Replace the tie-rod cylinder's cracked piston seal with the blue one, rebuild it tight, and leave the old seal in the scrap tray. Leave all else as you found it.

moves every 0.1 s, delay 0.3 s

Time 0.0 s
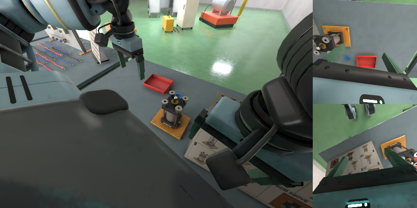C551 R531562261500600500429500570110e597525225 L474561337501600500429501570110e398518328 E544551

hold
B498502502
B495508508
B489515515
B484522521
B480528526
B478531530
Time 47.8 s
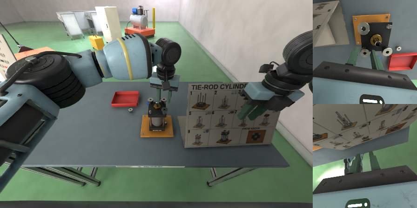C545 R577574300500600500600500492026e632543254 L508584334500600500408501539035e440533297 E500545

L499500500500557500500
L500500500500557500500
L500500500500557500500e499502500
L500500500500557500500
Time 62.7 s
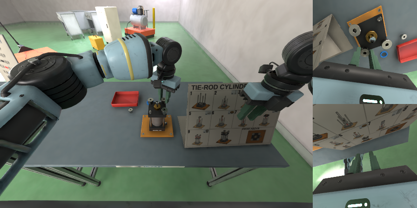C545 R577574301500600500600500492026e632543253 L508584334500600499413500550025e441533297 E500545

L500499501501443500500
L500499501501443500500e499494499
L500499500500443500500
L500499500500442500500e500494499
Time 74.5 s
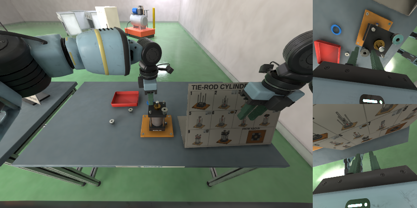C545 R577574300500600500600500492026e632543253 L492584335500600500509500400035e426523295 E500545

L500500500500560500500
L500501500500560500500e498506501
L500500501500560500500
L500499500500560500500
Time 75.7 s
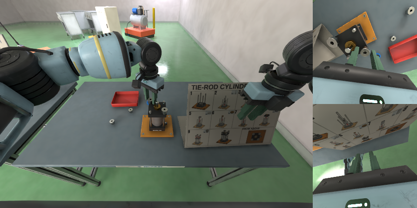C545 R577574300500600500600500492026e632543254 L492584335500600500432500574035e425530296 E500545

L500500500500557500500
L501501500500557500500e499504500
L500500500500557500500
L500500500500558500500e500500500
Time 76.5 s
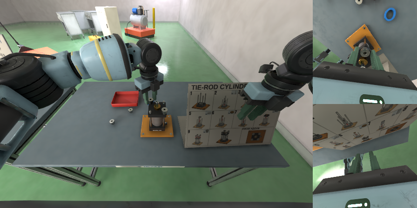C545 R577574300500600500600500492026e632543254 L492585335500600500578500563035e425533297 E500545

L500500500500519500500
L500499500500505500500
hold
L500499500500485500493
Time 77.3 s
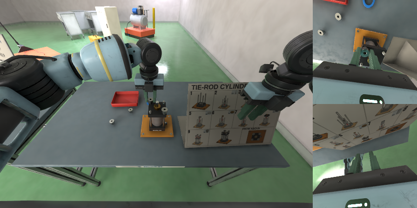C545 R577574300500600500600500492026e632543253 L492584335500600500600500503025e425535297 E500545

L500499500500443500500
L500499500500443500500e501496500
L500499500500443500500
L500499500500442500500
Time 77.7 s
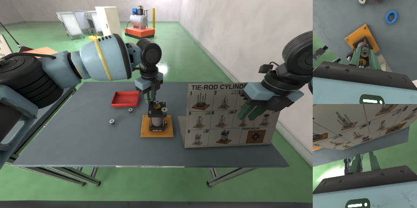C545 R577574301500600500600500492026e632543254 L492585335500600500564500577025e425533297 E500545

L500499500500441500500e500495499
L500499500500441500500
L500499500500440500500e501492499
L500499500500440500500
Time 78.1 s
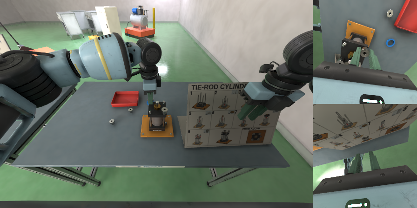C545 R577574300500600500600500492026e632543253 L492584335500600500484500599025e425532296 E500545

L500499500500440500500
L500499500500440500500e501493499
L500499500500440500500
L500499500500440500500
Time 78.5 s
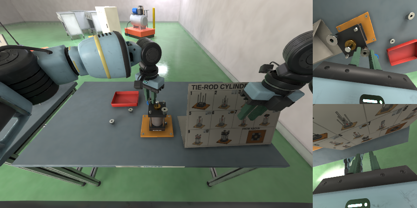C545 R577574300500600500600500492026e632543253 L492584335500600500419500558025e425529296 E500545

L500499500500440500500e501494499
L500499500500440500500
L500499500500440500500e502493499
L500499500500440500500
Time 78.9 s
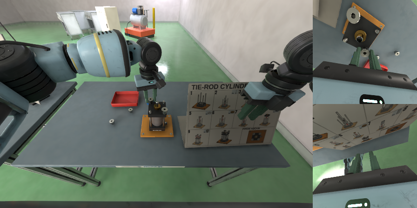C545 R577573300500600500600500492026e632543253 L492584335500600500407500462025e425527296 E500545

L500499500500440500500e501491498
L500499500500447500500
L500499500500469500500
hold
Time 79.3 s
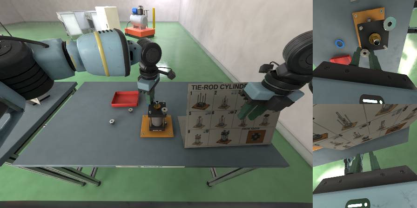C545 R577574301500600500600500492026e632543254 L492584335500600500472500404025e426525295 E500545

hold
hold
hold
hold
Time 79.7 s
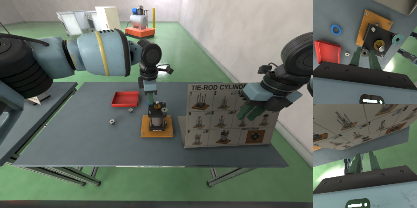C545 R577575301500600500600500492026e632543254 L492585335500600500510500400025e426524295 E500545

L500498500
hold
hold
L500498500500500500510
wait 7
L500501500500507500500
L500501500500530500500e499503501
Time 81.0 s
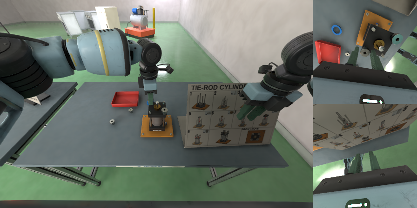C545 R577575301500600500600500492026e632543254 L492584335500600500510500400035e426524295 E500545

L500500500500550500500
L500500499500558500500e499507502
L500500500500560500500
L499501500500560500500e499504501
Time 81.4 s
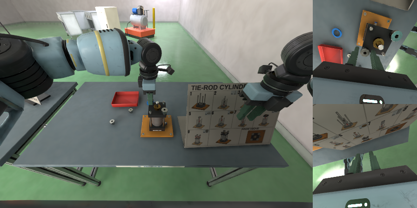C545 R577575301500600500600500492026e632543254 L492584335500600500490500400035e426524295 E500545

L499500500500560500500
L500500500500560500500
L500500500500560501500
L500500500500560501500e501505501
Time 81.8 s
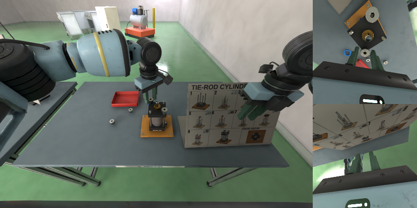C545 R577574300500600500600500492026e632543253 L492584335500600500417500444035e425526296 E500545

L500500500500560500500
L500500500500560500500e501502501
L500501500500560500500
L500500500500560500500
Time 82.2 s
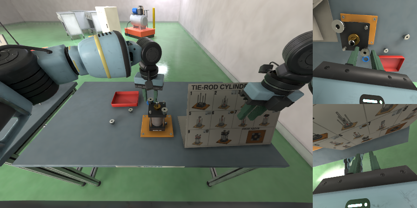C545 R577574301500600500600500492026e632543253 L492584335500600500405500530035e425529296 E500545

L500500500500560500500e500505501
L500500500500559500500
L500500500500557500500e499503500
L500500500500557500500
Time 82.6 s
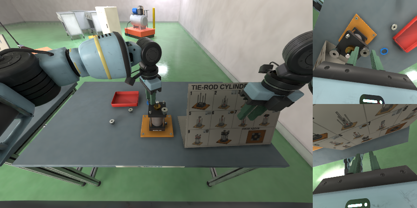C545 R577574300500600500600500492026e632543254 L492584335500600500454500589035e425532296 E500545

L500500500501557500500e501501501
L500501500500557500500
L500500500500557500500
L500500500500557500500e499503500
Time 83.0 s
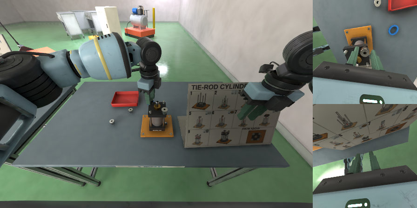C545 R577574300500600500600500492026e632543253 L492584335500600500548500587035e425533297 E500545

L500500500501556500483
L500500500500538500500
L500500500500515500500
hold
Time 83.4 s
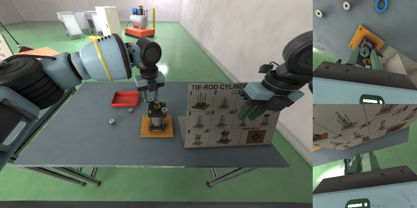C545 R577574300500600500600500492026e632543253 L492584335500600500598500521035e425534297 E500545

L500500500500498500500
L500500500500481500493e501497500
L500500500500458500500
L500500500500446500500e499497499
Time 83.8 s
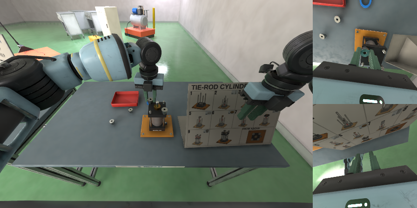C545 R577574300500600500600500492026e632543253 L492584335500600500599500487024e425535297 E500545

L500500500500443500500
L500500500500443500500e500494499
L500500500500443500500
L500500500500443500500
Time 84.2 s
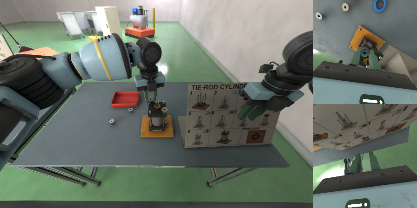C545 R577574300500600500600500492026e632543254 L492584335500600500593500537024e425534297 E500545

L500500500500443500500e500495499
L500500500500442500500
L500500500500441500500
L500500500500440500500e499497499
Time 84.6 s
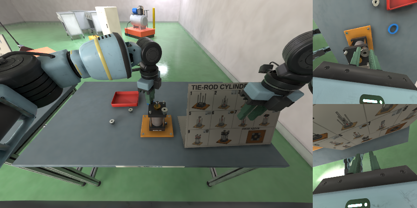C545 R577574301500600500600500492026e632543254 L492584335500600500543500590024e425533297 E500545

L500500500500440500500
L500500500500440500500e500495499
L500500500500440500500
L500500500500440500500e501493499
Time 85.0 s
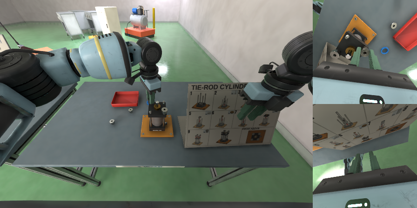C545 R577574301500600500600500492026e632543254 L492584335500600500458500591024e425531296 E500545

L500500500500440500500
L500500500500440500500e501493499
L500500500500440500500
L500500500500440500500e501493499
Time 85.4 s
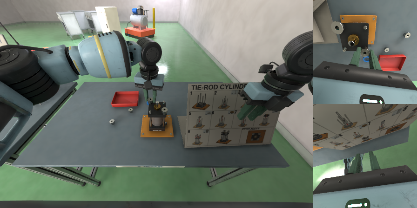C545 R577574300500600500600500492026e632543254 L492584335500600500401500513024e426529296 E500545

L500500500500440500500
L500500500500440500500e501493499
L500500500500440500500
L500500500500451500500
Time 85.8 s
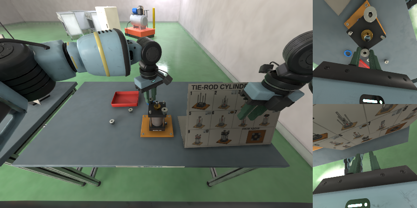C545 R577574300500600500600500492026e632543253 L492584335500600499428500430024e426526295 E500545

L500500500500475500500e500495498
L500500500500493500500
hold
hold
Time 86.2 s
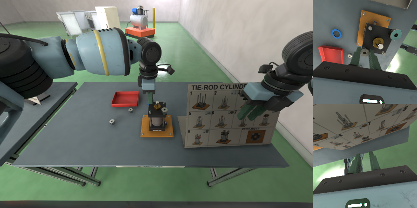C545 R577574301500600500600500492026e632543254 L492584335500600500504500400024e426524295 E500545

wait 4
L500501500500500500510
hold
hold
hold
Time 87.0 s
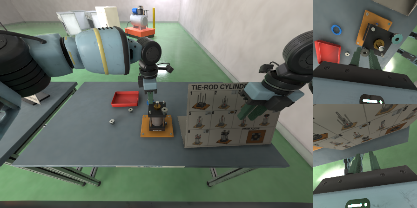C545 R577574300500600500600500492026e632543253 L492584335500600500510500400024e426522295 E500545

L500500500500512500500
L500500500500535500500
L500500500500552500500e499506501
L500500500500559500500
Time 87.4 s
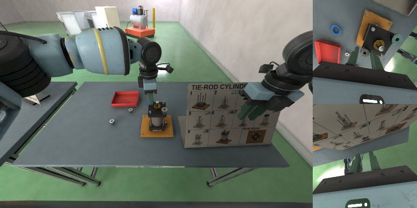C545 R577574300500600500600500492026e632543253 L492584335500600500510500400034e426523295 E500545

L500499500500560500500
L500500500500560500500e499506501
L500501500500560500500
L500500500500560500500
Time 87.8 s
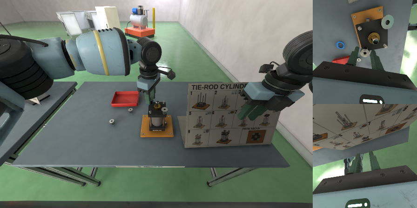C545 R577574300500600500600500492026e632543253 L492584335500600500445500416034e426525295 E500545

L499501500500560500500e499505501
L500500500500560500500
L500500500500560500500
L500500500500560500500e500505501
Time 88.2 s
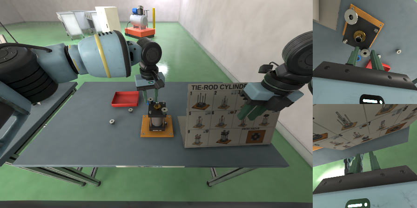C545 R577574301500600500600500492026e632543254 L492584335500600499400500491034e425529296 E500545

L500500500500559500500
L500499500500559500500e500501500
L500500500500560500500
L500500500500560500500
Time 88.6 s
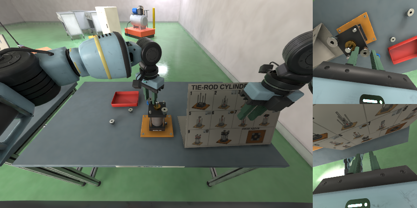C545 R577574300500600500600500492026e632543253 L492584335500600499431500572034e425531296 E500545

L500501500500560500500e501503501
L500500501501558500500
L500500500501557500500
L500501499500557500500e498504500
